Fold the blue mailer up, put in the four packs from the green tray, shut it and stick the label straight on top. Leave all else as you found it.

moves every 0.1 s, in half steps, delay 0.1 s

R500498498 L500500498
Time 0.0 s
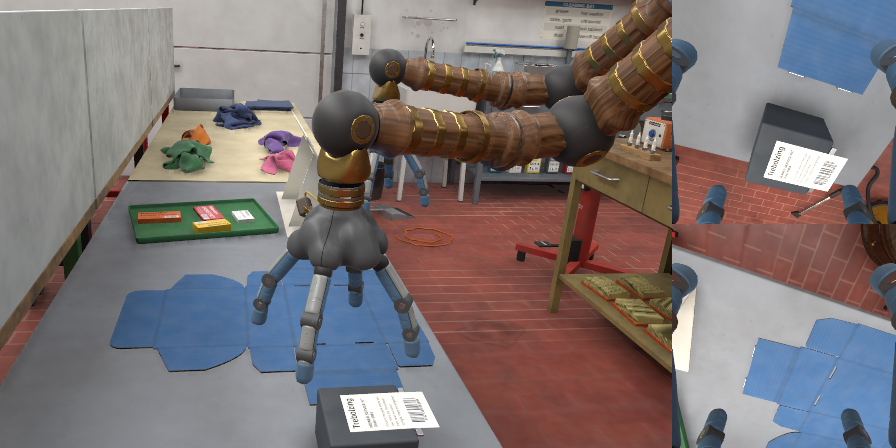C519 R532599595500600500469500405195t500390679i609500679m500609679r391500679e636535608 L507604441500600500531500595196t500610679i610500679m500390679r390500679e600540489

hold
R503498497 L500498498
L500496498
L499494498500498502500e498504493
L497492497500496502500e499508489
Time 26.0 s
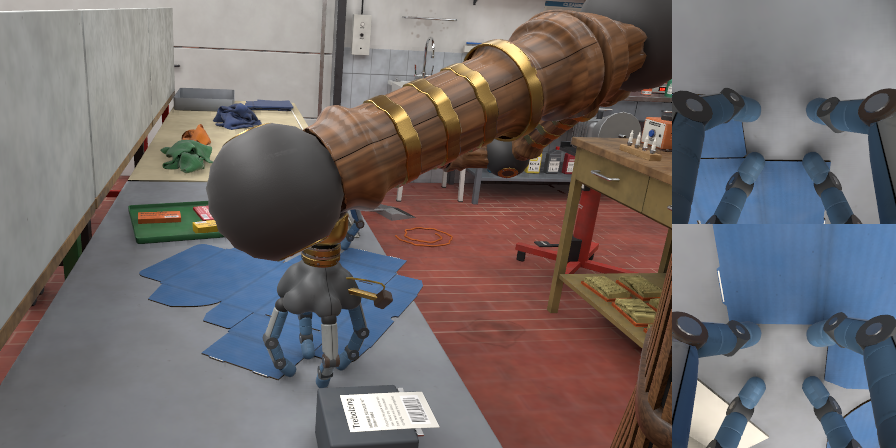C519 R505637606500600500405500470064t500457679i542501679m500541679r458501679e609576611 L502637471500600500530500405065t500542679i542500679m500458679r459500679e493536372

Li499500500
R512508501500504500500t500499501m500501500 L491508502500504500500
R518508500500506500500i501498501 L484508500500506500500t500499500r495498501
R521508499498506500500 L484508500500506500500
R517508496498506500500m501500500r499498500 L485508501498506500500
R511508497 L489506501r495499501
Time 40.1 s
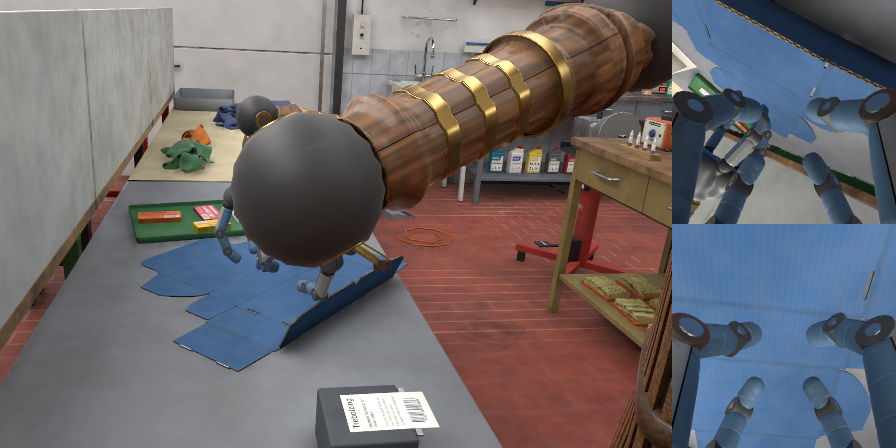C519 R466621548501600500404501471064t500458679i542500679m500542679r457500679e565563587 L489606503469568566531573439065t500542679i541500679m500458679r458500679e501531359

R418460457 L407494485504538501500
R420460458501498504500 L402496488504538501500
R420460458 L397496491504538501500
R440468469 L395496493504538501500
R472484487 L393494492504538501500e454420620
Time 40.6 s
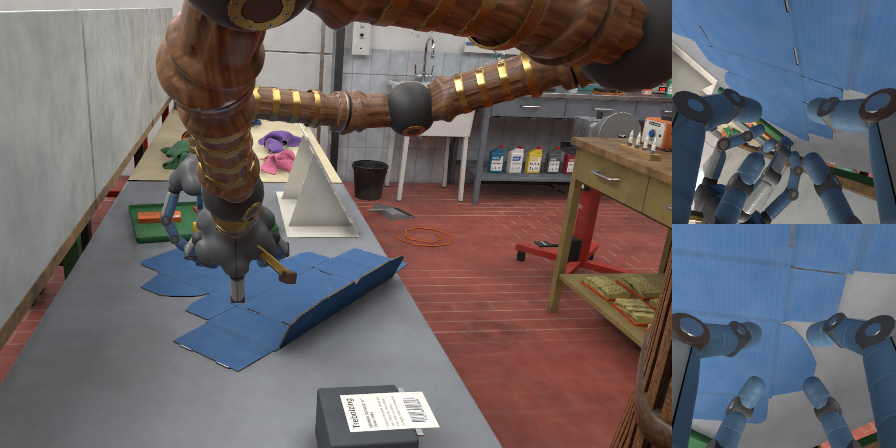C519 R443611536501600500405501470064t500458679i542500679m500542679r458500679e545546568 L463606500494566575509575435065t500542679i541500679m500458679r458500679e489491370

R498496501e491486494 L394492495504536501500e463472602
R505498503500500502500e496490499 L400494496503534503500e467518576
L409496494503534503500e472552557
L416498492502532500500e477574544
L419494493502528500500e479584542
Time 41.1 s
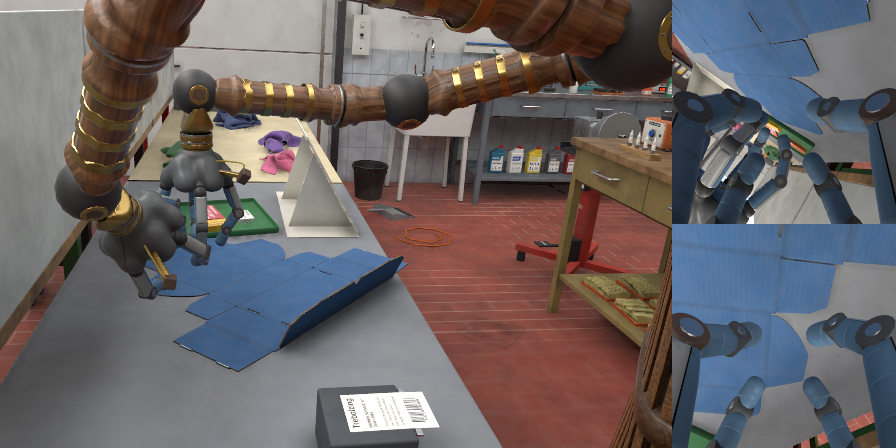C519 R441610535500600500405500470064t500458679i542500679m500542679r458500679e542542565 L436604498520563575486578439065t500542679i541500679m500458679r458500679e479485393

L432492493501524502500e481584543
Re495494488 L441492496501522502500e487582546
L446490495502520500500e491586555
L462494497502514500500e491572555
L486498499e494540533
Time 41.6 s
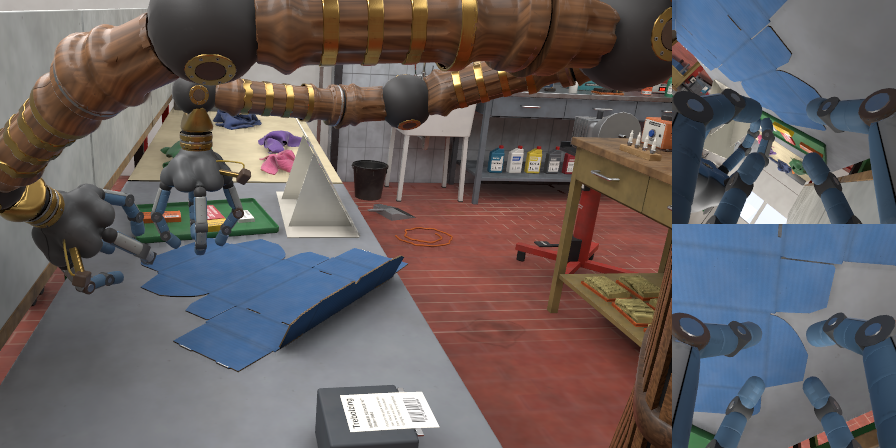C519 R441610535500600500404500470064t500458679i542500679m500542679r458500679e542542565 L418603496536562570473579445065t500542679i541500679m500458679r458500679e475505404

L504498501500500500500
hold
hold
hold
hold
R503502505 L504500501
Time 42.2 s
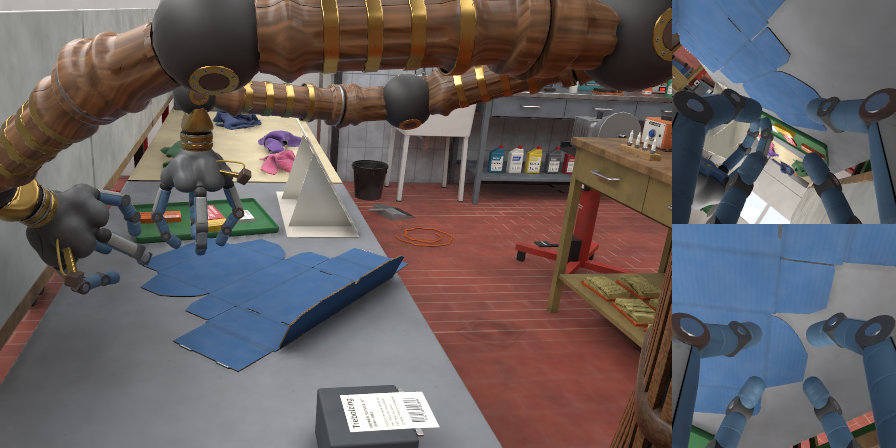C519 R441610535500600500405500470064t500458679i542500679m500542679r458500679e542542565 L417603495537562569472579445065t500542679i541500679m500458679r458500679e475508406

R510518517500502500500 L514502503500494500500
R518536529500506500500 L525504508500486500500e507496463
R521542532500506502500 L523512516500484502500e507516465
R521538532500506502500 L515522524501486502500e502530490
R521542534500506500500 L506536532502488500500
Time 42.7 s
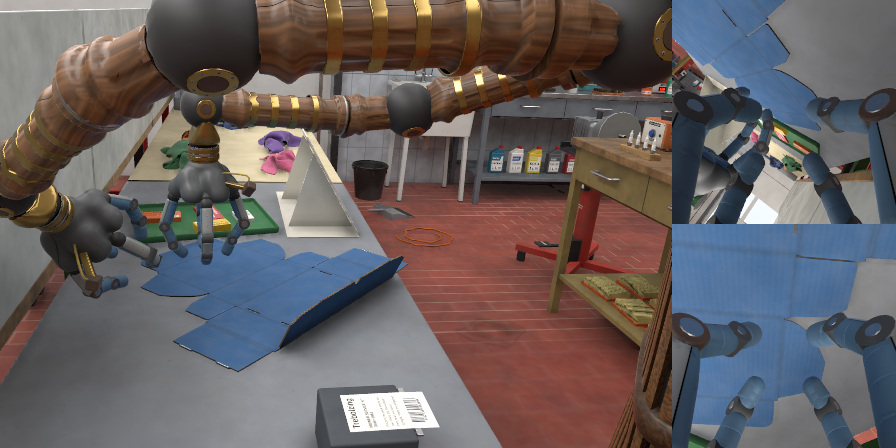C519 R444618541500600500403500474064t500458679i542500679m500542679r458500679e545546569 L420606498530562572477578442065t500542679i541500679m500458679r458500679e476507399

R517540533500506500500 L501544537500486500500
R512526519 L499546537500486502500
L500540533501488502500
L502522519501492502500
hold
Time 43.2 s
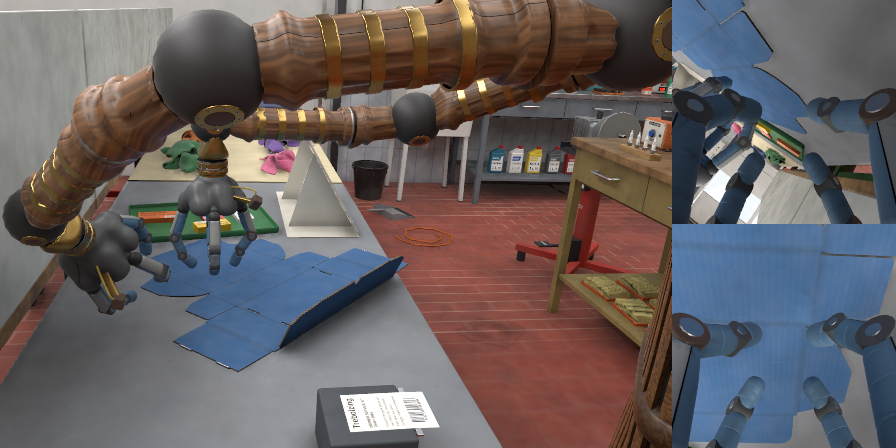C519 R446625546500600500403500477064t500458679i542500679m500542679r458500679e549551572 L420616507523561576483579441065t500542679i541500679m500458679r458500679e476515402

hold
L504498501
hold
hold
L504496501
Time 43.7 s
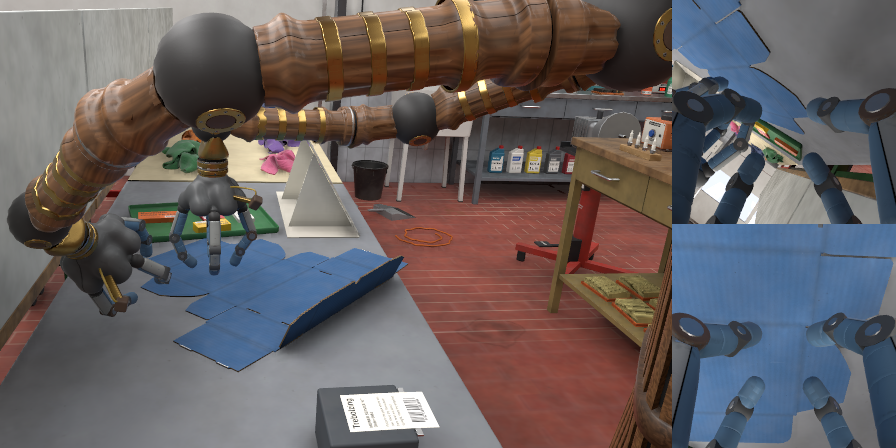C519 R447625546500600500403500477064t500458679i542500679m500542679r458500679e549551572 L420618507521561576483579441065t500542679i541500679m500458679r458500679e476516402

L506494501
hold
hold
hold
B503497500
B510489497
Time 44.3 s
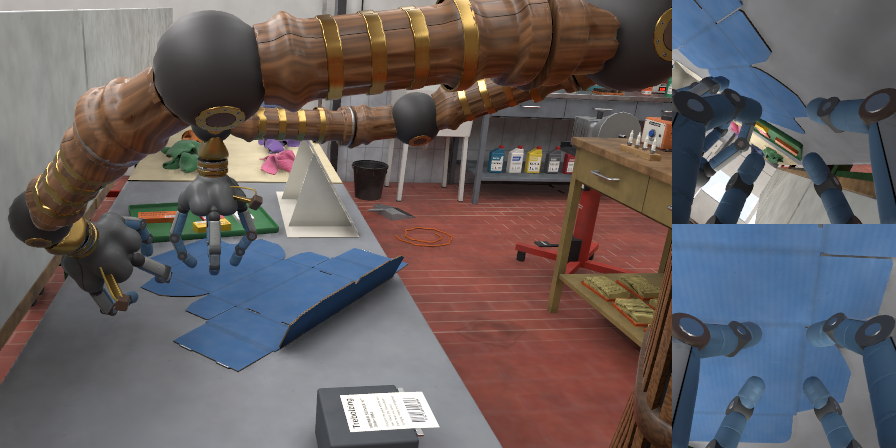C519 R447625546500600500403500477064t500458679i542500679m500542679r458500679e549551572 L420617508521561576483579441065t500542679i541500679m500458679r458500679e476516402

R503500503 B519478494
B525470492
B527468491
B525472491
B517480494
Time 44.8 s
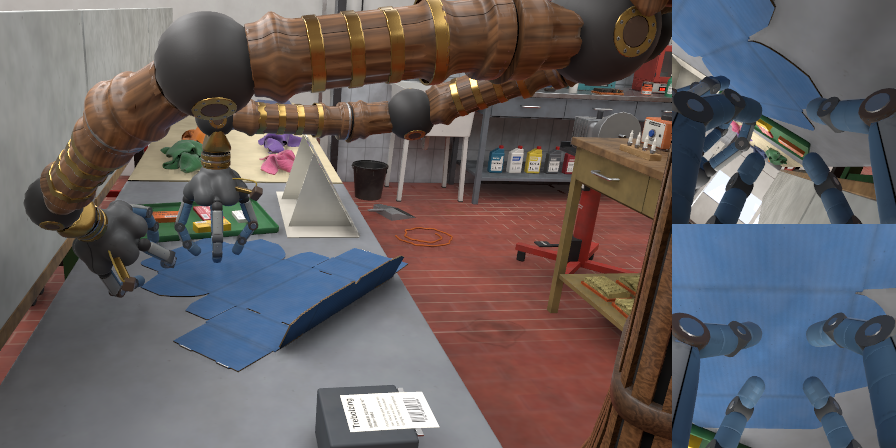C519 R445625567500600500402500479064t500458679i542500679m500542679r458500679e548551589 L418618529523562575482579441065t500542679i541500679m500458679r458500679e471516422

B507492498
L505494487
hold
hold
hold
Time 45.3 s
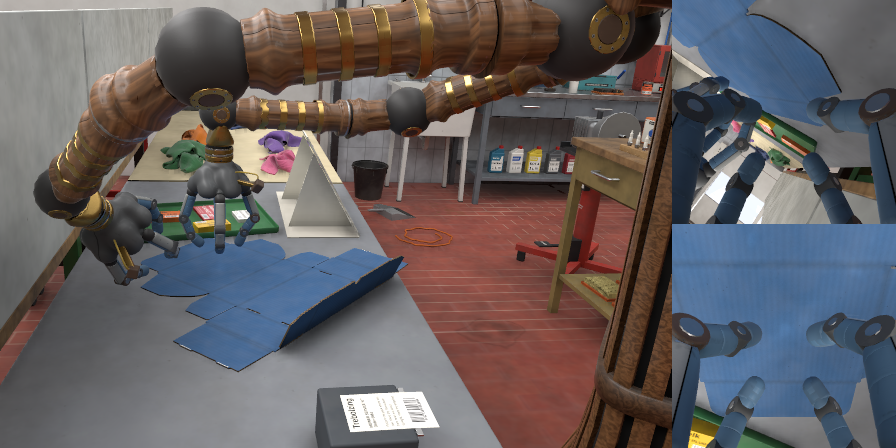C519 R445624573500600500402500480064t500458679i542500679m500542679r458500679e548551596 L417617535523561576481579442065t500542679i541500679m500458679r458500679e470515428

hold
hold
hold
hold
hold
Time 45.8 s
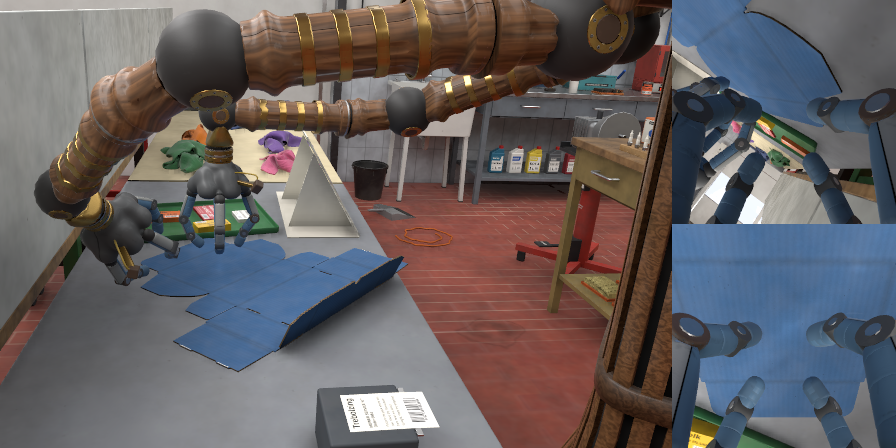C519 R444625575500600500402500480064t500458679i542500679m500542679r458500679e548551597 L417617537524562575481579441065t500542679i541500679m500458679r458500679e469516429

R506532501 L503516503
R507564504 L503532505
R507562504 L503540505
R503538503 L502536500500500500500
R504528499 L504520501
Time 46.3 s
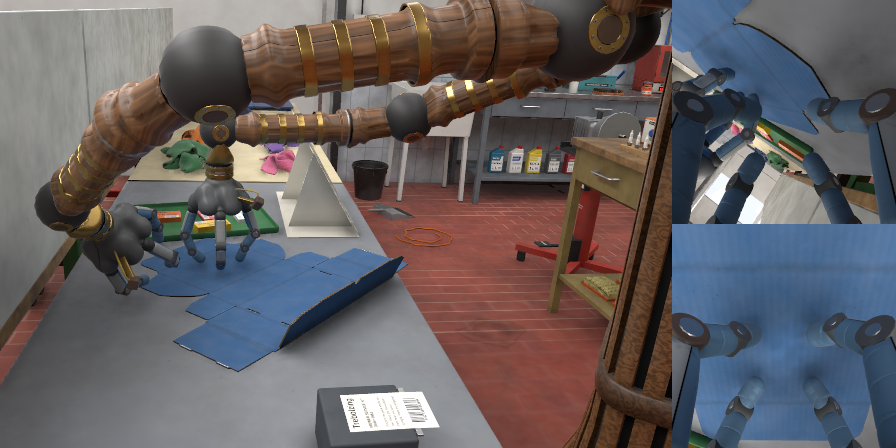C519 R445635575500600500402500480064t500458679i542500679m500542679r458500679e548554593 L417624537524561575481579442065t500542679i541500679m500458679r458500679e470521431

R506532499
R506534499
hold
Rm501500501 L500502502
R506534499i501499501
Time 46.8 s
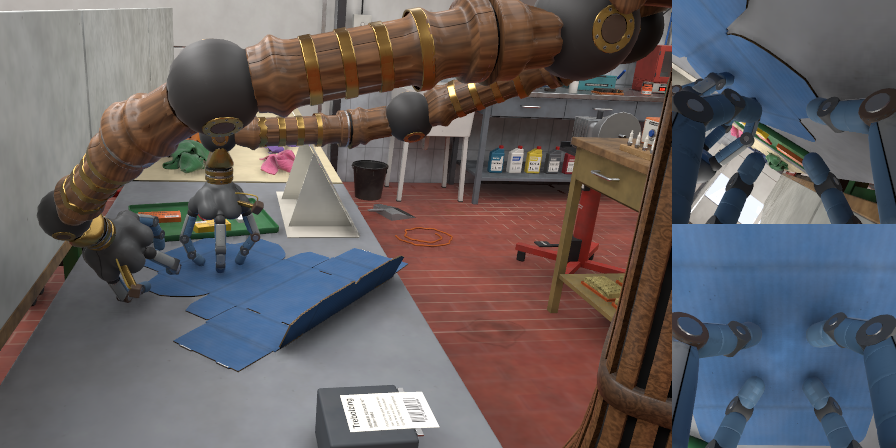C519 R445636575500600500402500480064t500458679i542500678m500542678r458500678e547554591 L417626537524561575481579442065t500542679i541500679m500458679r458500679e470524433

Rr500501501
Rt500501500
L500498502
Rt500502500m501501502 L497498503
Ri501500502
hold
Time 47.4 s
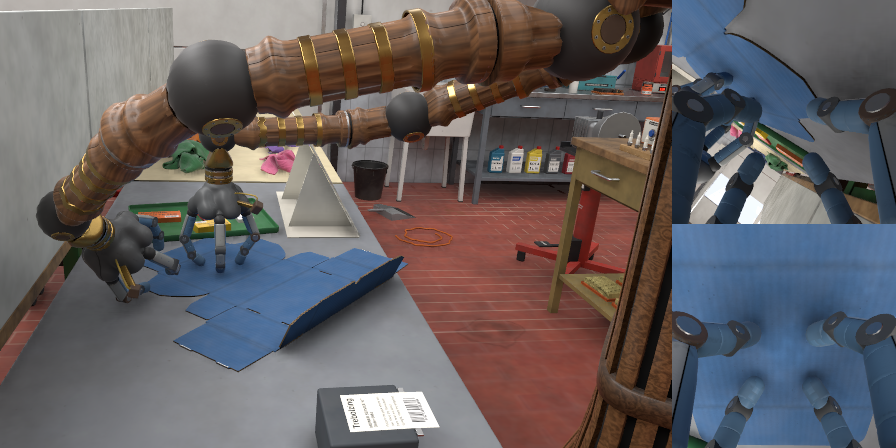C519 R445636575500600500402500480064t500457679i542500678m500541678r458499678e547554591 L417626537524561575481579442065t500542679i541500679m500458679r458500679e470524433

Rm501502502r500503502
Ri501501502
Rt500503501 L501506502
Rr499503501 L503520503
Rt500503500m501503501r499503501 L505524505
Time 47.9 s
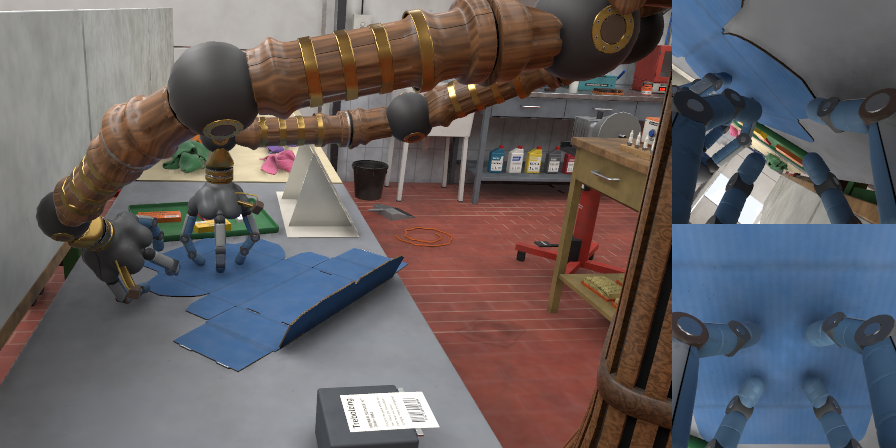C519 R445636575500600500402500480064t500457679i541500679m500541679r459499679e547554592 L417627537524561575481579442065t500542679i541500679m500458679r458500679e470525434

Rt500503500 L506512508
L507500512
L510498517
L510498517
Rt500503499r499503500 L507498512
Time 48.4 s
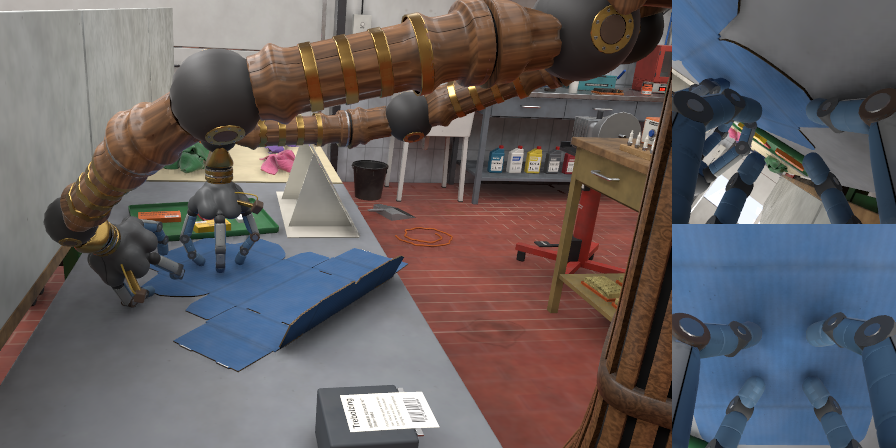C519 R445636575500600500402500480064t500458679i541500679m500541679r459500679e547554592 L418629539523562575481579441066t500543679i541500679m500458679r458500679e470527435

Ri502500501 L508500510t500499500
Lt500498500
Rm502503502 L508498508505500497500
L508494508t500497500
Rm502504502r499503501 L510486511507500496500t500496499
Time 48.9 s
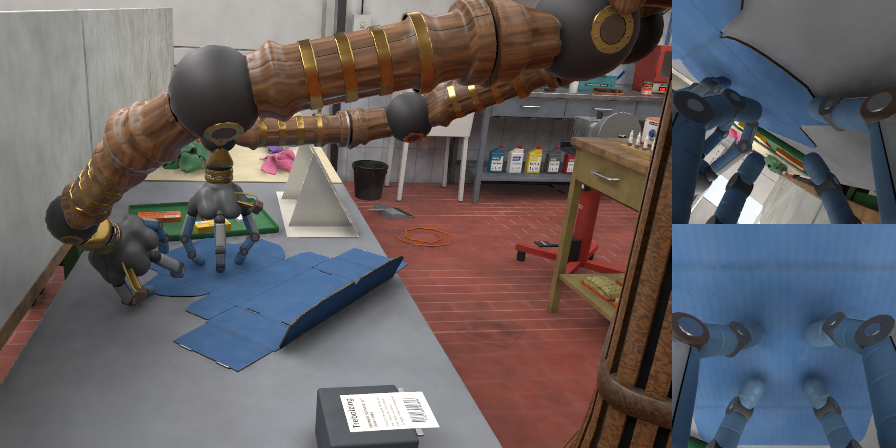C519 R445636575500600500402500480063t500458679i541500679m499541678r458500678e547554592 L418629540523561575481579442068t500545680i541500679m500458679r458500679e470526435

Ri503501502 L513476515t500494499
L517468523t500493498
Rr499504502 L523464530500502498500t500491498
L527466540499502498500t500490497
Ri503502502 L532470547499502498500t500491498
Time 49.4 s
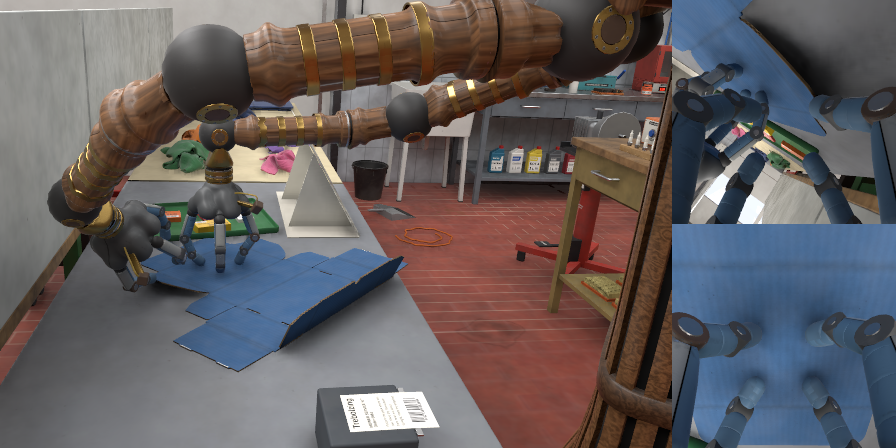C519 R445636575500600500402500480063t500458679i541500679m499541678r458500679e547554592 L420621541523562575480578441067t500544679i541500679m500458679r458500679e469520432

Rm503505503 L521480534498498491500t500494499
Ri504502502m503505502 L493496502495490480500t500501502
L473508477493486471500t500505503
Ri503501502r497502501 L473518467493486469500t500505502e503542519
L480528464491486471500t500505501e506552516
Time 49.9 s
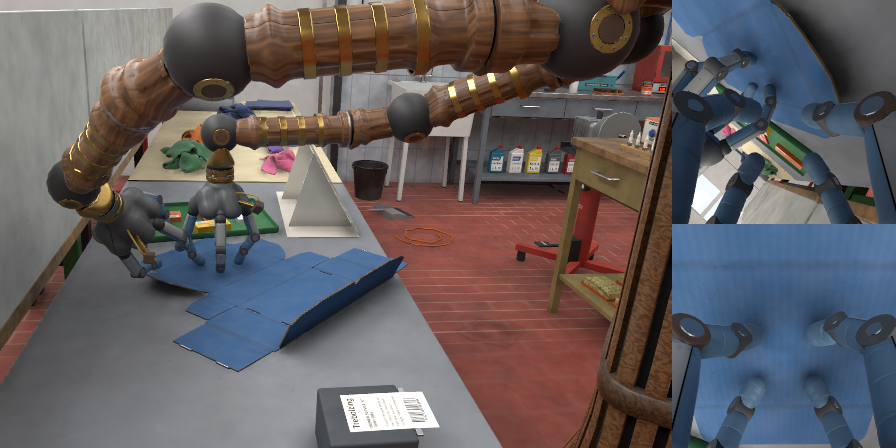C519 R445636575499600500402499481062t500460678i542500679m501541679r460501679e547554592 L419618543527564572496576435060t500537678i541500679m500458679r458500679e468515437

Rt500500501m501505502r496502502 L490536467488484472500e507554514
L501536471486486472500t500502500e508550516
L512536476484488471500t500501500e508544518
Rt500499500r496502502 L523532483484488471500e506532516
L531530485482490473500e504524516
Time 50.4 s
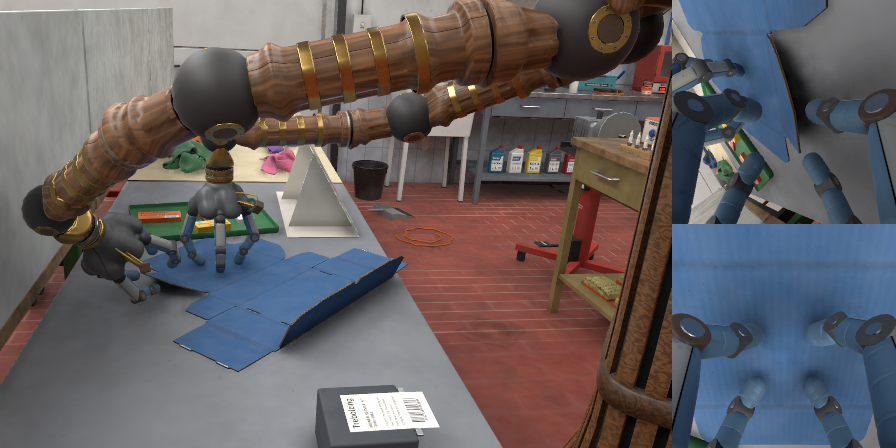C519 R445636575500600500402500480062t500460679i542500679m500541679r459500679e547554592 L418627534534564569523566428064t500541679i541500679m500458679r458500679e470527440

R512524495m501506502r495502502 L530522495487494478500e504526517
R521502489t500499501 L527512517495500488500e506524518
R536486478t500498501 L526502529501504496500
R551476469t500499500r498499501e528522528 L529496534504504499500
R565474460i499499499m499497499r501498499e534526529 L526496527504504499500t500502501
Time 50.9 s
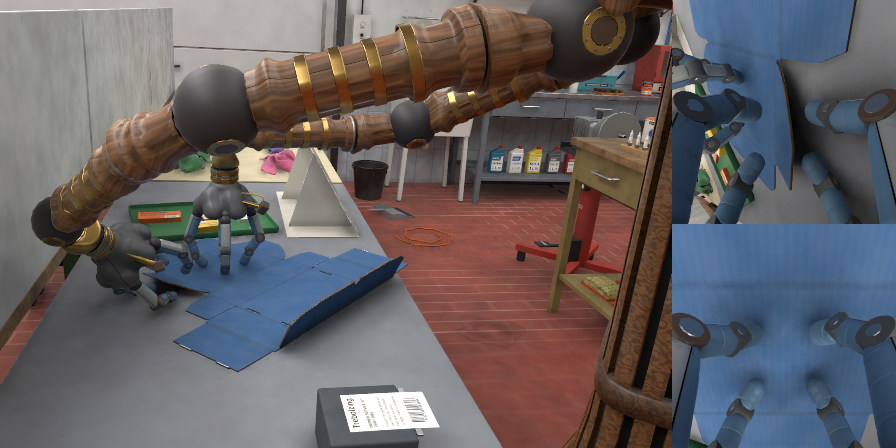C519 R448635572500600500402500480068t500458679i544501680m501546680r455503680e551558596 L425632535542563565536555424063t500540678i541500679m500458679r459499678e471531441

R580486450i498499499m499496499r503498499
R588498443i498499499m499496499
R588500443r502499499
R588500443m500498499e540542504
R588500443e539538501
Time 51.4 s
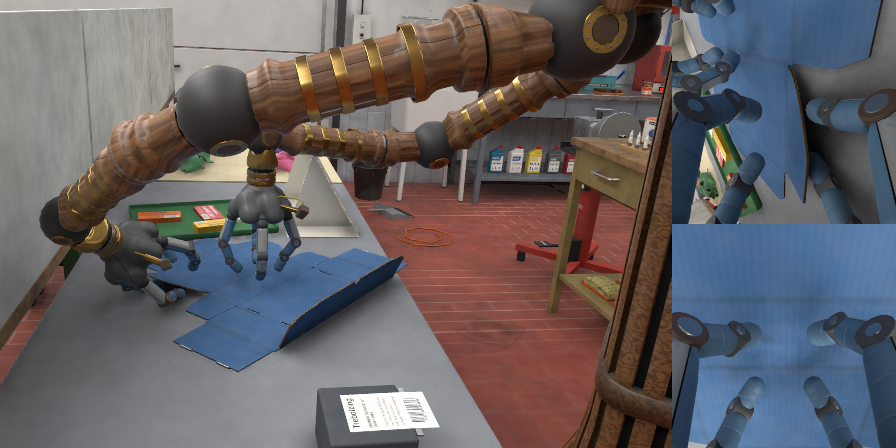C519 R471632557499600500402499480065t500458679i543500679m500543680r458500679e564570602 L428631539544561566535556425065t500542679i541500679m500458679r459500679e471532442

R588502443e538538495
R586502445e537538491 L504498501
R575506453e531534489
R560514463
R541522475
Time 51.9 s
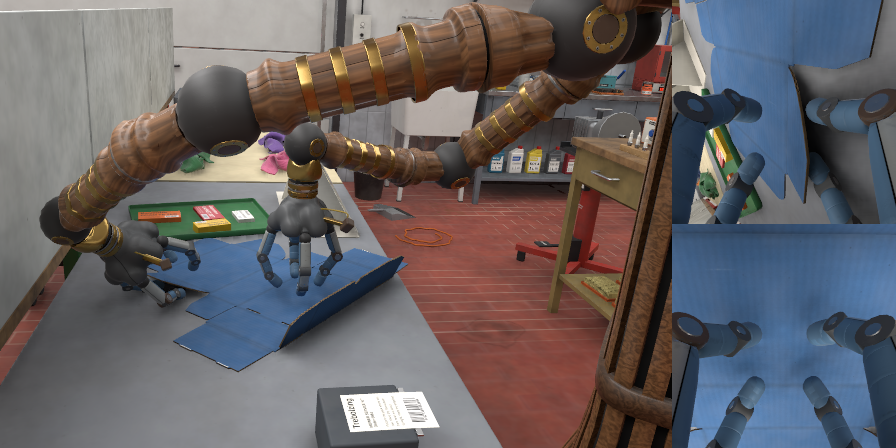C519 R492633543499600500402499480064t500458679i542500679m500542679r458500679e576582602 L428631539544561566535556425065t500542679i541500679m500458679r459500679e471532443

R527528484
R516524492
R509516496
hold
R507516498t500498501i502498501r501498501
hold
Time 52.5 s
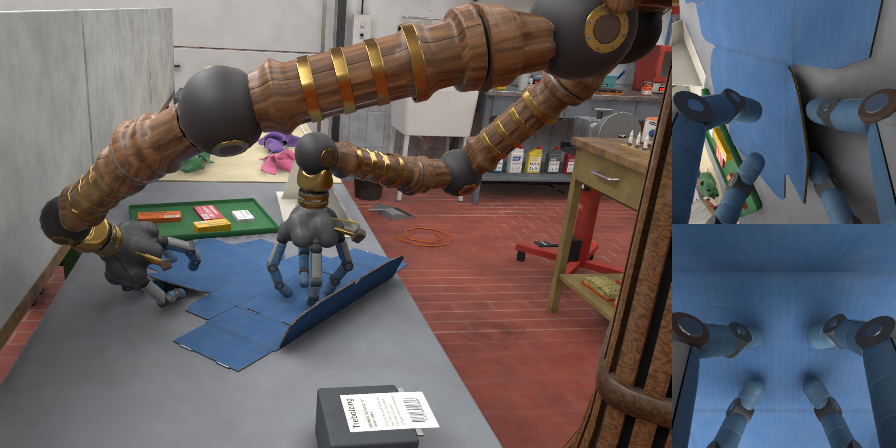C519 R496636540499600500402499480063t500459678i541501678m500542679r457501678e580585600 L428631539544561566535556425065t500542679i541500679m500458679r459500679e471532443

Ri502497501
Rt500498502r502497501
Rt500497502 L504498501
Ri503497502 Lt500500499
L504500501
Ri503497502m501500501r502496501
Rt500496501r502496500
